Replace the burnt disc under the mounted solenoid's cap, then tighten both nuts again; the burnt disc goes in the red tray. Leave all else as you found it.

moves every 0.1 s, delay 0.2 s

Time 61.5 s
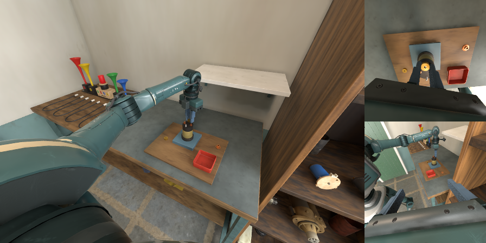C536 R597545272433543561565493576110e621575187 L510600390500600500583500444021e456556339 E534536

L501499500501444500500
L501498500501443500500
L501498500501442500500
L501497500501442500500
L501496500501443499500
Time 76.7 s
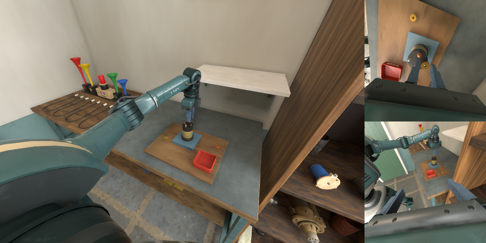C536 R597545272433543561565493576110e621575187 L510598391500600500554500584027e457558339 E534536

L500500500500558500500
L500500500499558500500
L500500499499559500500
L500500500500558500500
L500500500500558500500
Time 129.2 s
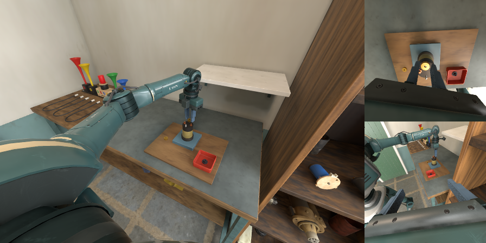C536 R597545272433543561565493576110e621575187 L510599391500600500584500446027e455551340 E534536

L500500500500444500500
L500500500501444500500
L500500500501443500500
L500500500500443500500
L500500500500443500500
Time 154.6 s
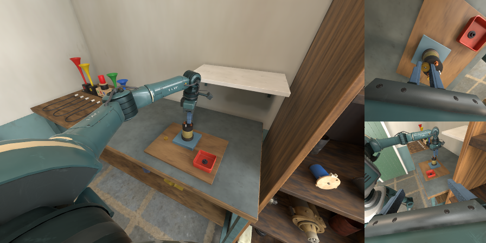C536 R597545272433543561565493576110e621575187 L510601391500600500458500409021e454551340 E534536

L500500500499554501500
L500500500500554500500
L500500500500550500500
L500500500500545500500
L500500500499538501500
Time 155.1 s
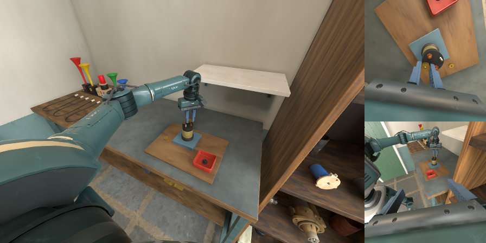C536 R597545272433543561565493576110e621575187 L510601391500600500404500473021e454550340 E534536

L500500500499532501500
L500500500500522500500
L500500500500511500500
hold
L500500500500501500500
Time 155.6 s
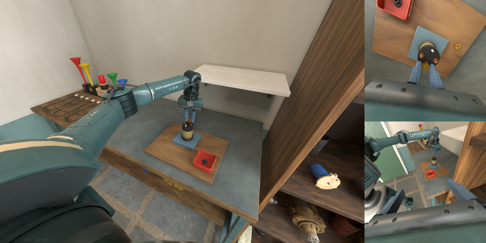C536 R597545272433543561565493576110e621575187 L510601391500600500406500533021e454549340 E534536

hold
hold
L500499500500500500510
L500498500500500500506
hold
L500497500500499500500
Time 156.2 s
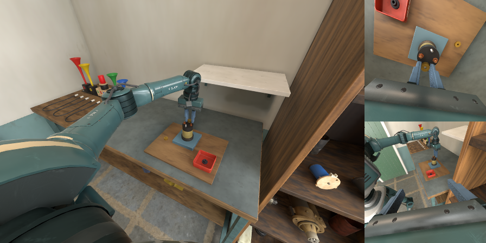C536 R597545272433543561565493576110e621575187 L510601391500600500407500536025e454549340 E534536

L499490500500491500500
L497483500500480500500
L489484498500466500500
L479491497500455500500
L471497497500449500500
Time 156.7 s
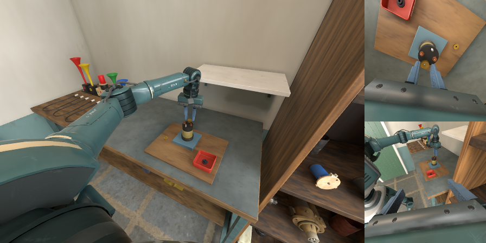C536 R597545272433543561565493576110e621575187 L509596391500600500401500517027e452547341 E534536

L469501496500448500500
L471506496500447500500
L474511496500448500500
L476517497500448500500
L477520497500447500500
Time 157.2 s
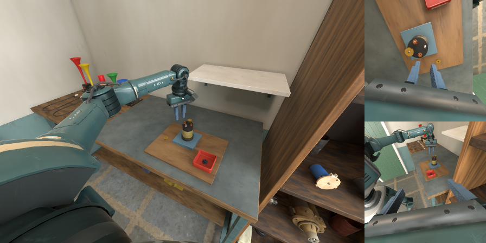C536 R597545272433543561565493576110e621575187 L495596389500600500427500432027e438549338 E534536

L480523497500447500500
L482525497500448500500
L483528498501448500500
L483528498501449501500
L486524498500456500500
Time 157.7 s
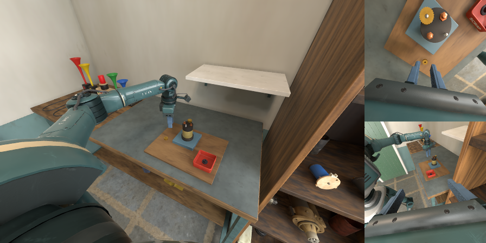C536 R597545272433543561565493576110e621575187 L484608387500600500513500401027e429554335 E534536

L490518498500465500500
L494511499500479500500
hold
hold
hold
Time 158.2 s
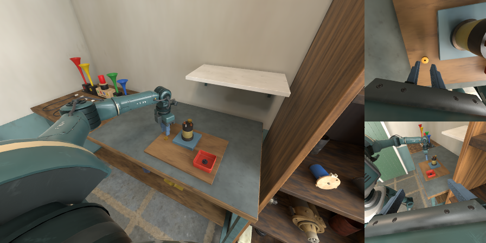C536 R597545272433543561565493576110e621575187 L478617386500600500568500426027e426557333 E534536

L500513500500500500507
L500525500
L500527500
L500519501
L500510500
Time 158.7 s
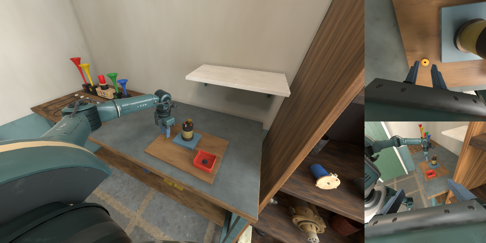C536 R597545272433543561565493576110e621575187 L478624386500600500568500426034e427559333 E534536

hold
hold
L500500500500500500466
hold
hold
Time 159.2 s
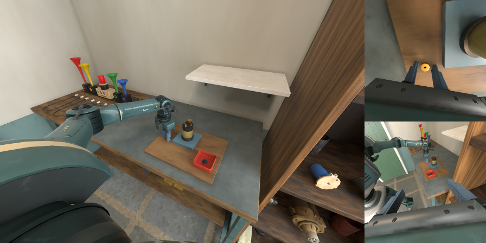C536 R597545272433543561565493576110e621575187 L478628386500600500568500426034e427560333 E534536

hold
L500498500500499500500
L500491500500494500500
L500481500500487500500
L504472500501472500500
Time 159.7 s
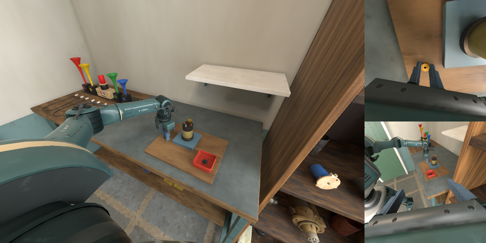C536 R597545272433543561565493576110e621575187 L478626386500600500570500429021e427560333 E534536

L509466499501458500500
L513463498500451500500
L514463497500449500500
L515465497500449500500
L516466498500449500500
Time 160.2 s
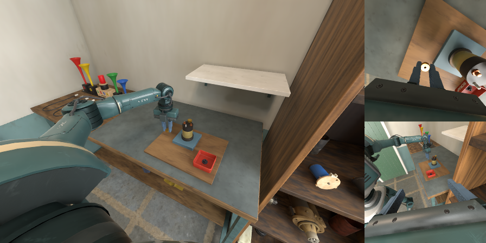C536 R597545272433543561565493576110e621575187 L483609386500600500600500492021e428555334 E534536

L518469497500449500500
L521473497500449500500
L524479496500449500500
L528485495500449500500e521496506
L533492494501448500500e524497506
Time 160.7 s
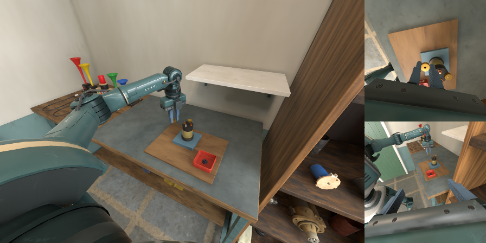C536 R597545272433543561565493576110e621575187 L491595384500600500573500568021e433553336 E534536

L534499493501450500500
L527506495500457500500
L516510497500466499500
L507508499500480499500
hold
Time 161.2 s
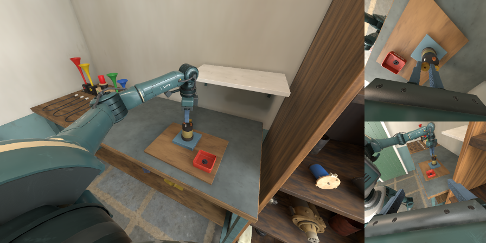C536 R596545272433543561565493576110e621575187 L506593381500600500497500600021e445552339 E534536

hold
hold
L494503500500493500500
L490507499500486500500
L492508499500489500500
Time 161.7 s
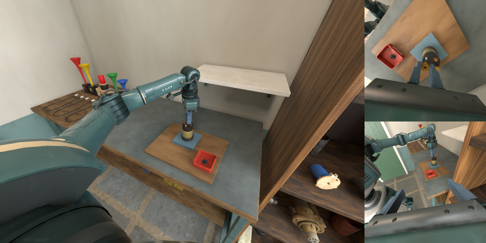C536 R597545272433543561565493576110e621575187 L507595381501600500485500599021e447554339 E534536

L497506500
L500505500
L500505500
hold
hold
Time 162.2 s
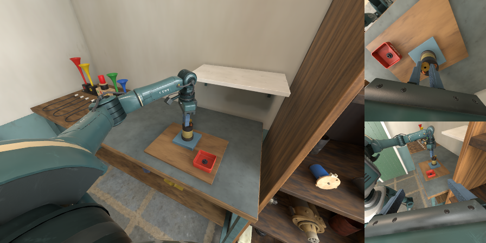C536 R597545272433543561565493576110e621575187 L505598381500600500473500596021e444555338 E534536

hold
L500502500
L500504500
L500505500
L500504499499504500500
L500503499500522500500
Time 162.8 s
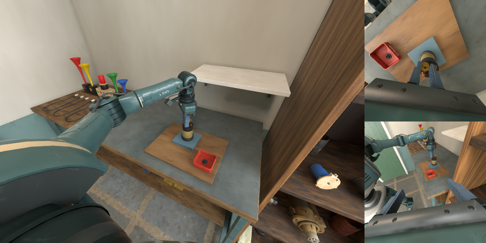C536 R597545272433543561565493576110e621575187 L505600381500600500473500596021e444556338 E534536

L500503499499541501500
L500503499499551501500
L500503499499554501500
L500503499499555500500
L500503499499555500500
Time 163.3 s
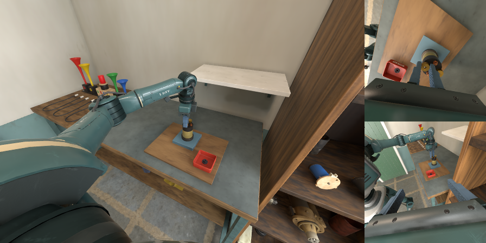C536 R597545272433543561565493576110e621575187 L505600381500600501530499595021e444555339 E534536

L500503499499556500500
L500503499499555501500
L500503499499555501500
L499503499499555501500
L499503499499554501500
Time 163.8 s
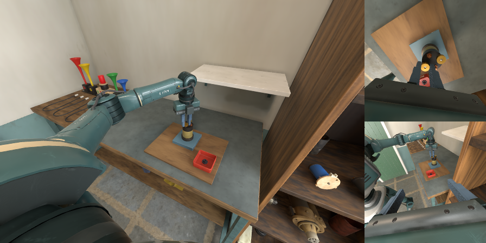C536 R597545272433543561565493576110e621575187 L505600382500600501598500519021e443554339 E534536

L499503499499555501500
L499503499499555501500
L499503499499556501500
L499503499499555501500
L499503499499555501500
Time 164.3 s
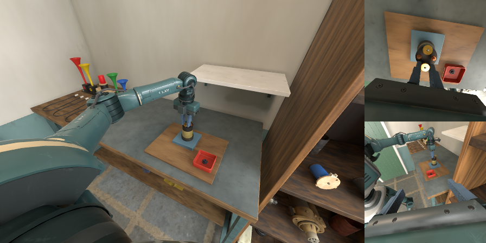C536 R597545272433543561565493576110e621575187 L505600382501600501571500429021e443552339 E534536

L499503499499555501500
L499503499499554501500
L499503499499555501500
L499503499499555501500
L499503499499555501500
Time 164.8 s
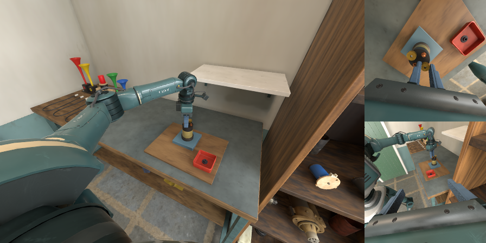C536 R597545272433543561565493576110e621575187 L505600381500600501481501402021e443551339 E534536

L499503499499554501500
L499503499499555501500
L499503499499555501500
L499503499499555501500
L499503499499554501500
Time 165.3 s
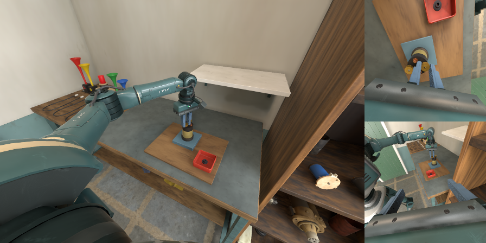C536 R597545272433543561565493576110e621575187 L505600381500600501412501452021e443551339 E534536

L499503499499555501500
L499503499499552501500
L499503499499533501500
L499503499499513501500
L499503499499503501500
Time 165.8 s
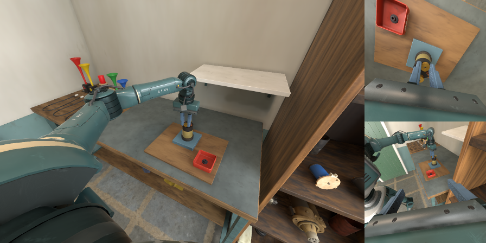C536 R597545272433543561565493576110e621575187 L505600381501600501410501543021e442550339 E534536

hold
hold
L499503499500500501510
L499503499500500501507
L500501500
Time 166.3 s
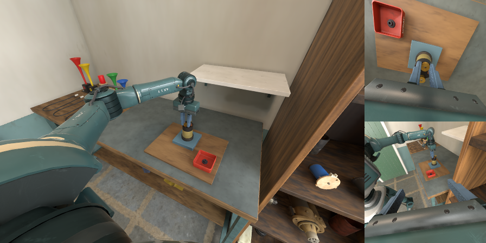C536 R597545272433543561565493576110e621575187 L505600381500600500411500546026e442550339 E534536

hold
L500499500
L500496501
L500492501500496500500
L500493500500477500500
L500497500500456500500
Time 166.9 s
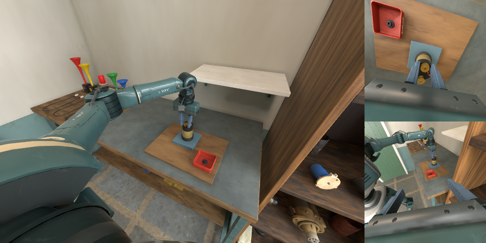C536 R597545272433543561565493576110e621575187 L505600381500600500411500545028e442550339 E534536

L500501500500445500500
L500501500500442500500
L500500500501442500500
L500500500501442500500e499498500
L500500500501443500500
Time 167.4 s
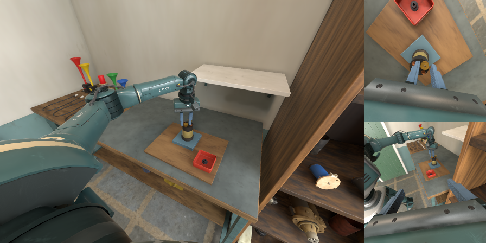C536 R597545272433543561565493576110e621575187 L505598381500600500407500464028e443550339 E534536

L500500500501442499500
L500500500501442499500
L500500500500441500500
L500500500500442500500
L500500500500442500500
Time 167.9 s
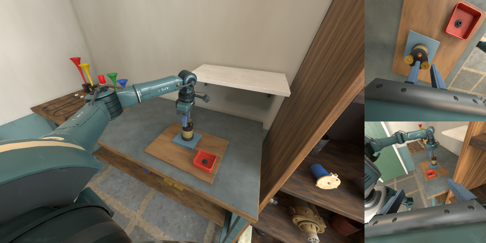C536 R597545272433543561565493576110e621575187 L505598381500600501485501401028e443550339 E534536

L500500500501443500500
L500500500501442500500
L500500500501442500500
L500500500500441500500
L500500500500442500500
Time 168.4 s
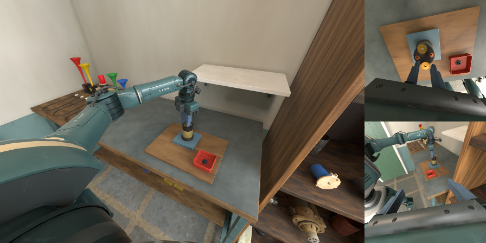C536 R597545272433543561565493576110e621575187 L505598381500600500578500437028e443552339 E534536

L500501500501443500500
L500500500501442500500
L500500500501442500500
L500500500500442500500
L501500500500442499500
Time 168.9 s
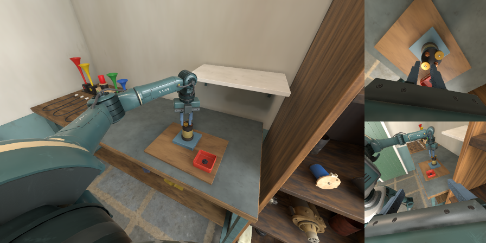C536 R597545272433543561565493576110e621575187 L505598381500600500593500536028e443553339 E534536

L500500500501442500500
L500500500501443500500
L500500500500442500500
L500501500500445500500e499500499
L500503500500465500500
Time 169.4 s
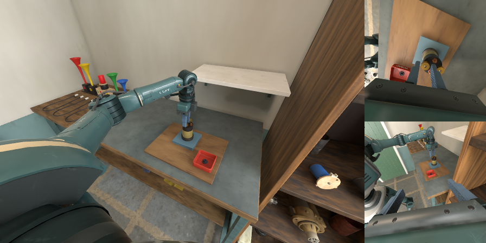C536 R597545272433543561565493576110e621575187 L505598381500600500516500599028e444555339 E534536

L500504500500486500500
L500504499
L500502500500500500500
hold
hold
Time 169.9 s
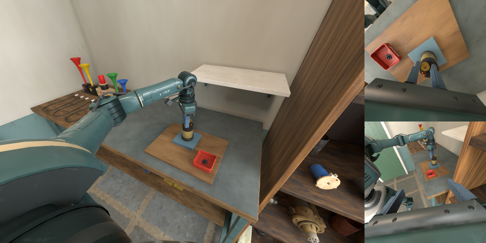C536 R597545272433543561565493576110e621575187 L505600381500600500474500597028e444555339 E534536

L500501500500500500473
hold
hold
hold
L500501500500513500500
L500501500500534500500
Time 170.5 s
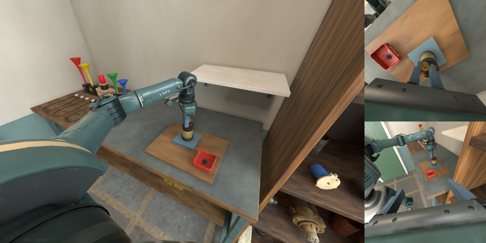C536 R597545272433543561565493576110e621575187 L505600381500600500474500597021e444555339 E534536

L500501500499550500500
L500501500499555500500
L500501499499556500500
L500501499499557500500
L500501499499557501500
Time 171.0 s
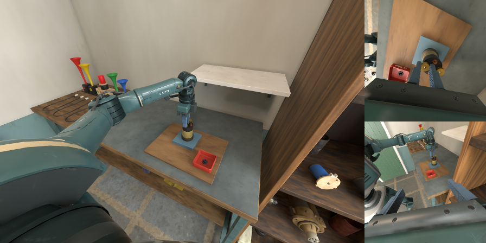C536 R597545272433543561565493576110e621575187 L505600382500600500543499590021e443555339 E534536

L500501499499557501500
L500501499499556501500
L500501499499556501500
L500501499499556501500
L499501499499556501500
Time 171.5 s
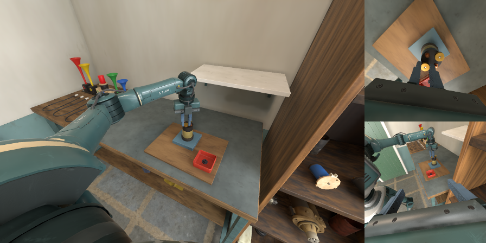C536 R597545272433543561565493576110e621575187 L505600382500600501600500510021e443553339 E534536

L499501499499556501500
L499501499499556501500
L499501499499556501500
L499501499499556501500
L499502499499556501500
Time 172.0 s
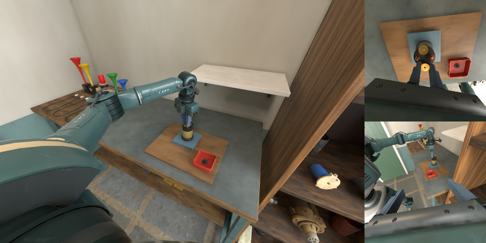C536 R597545272433543561565493576110e621575187 L505600381500600500552500415021e443552339 E534536

L499502499499557501500
L499502499499557500500
L499502499499556500500
L499502500499556501500
L499502500499556501500
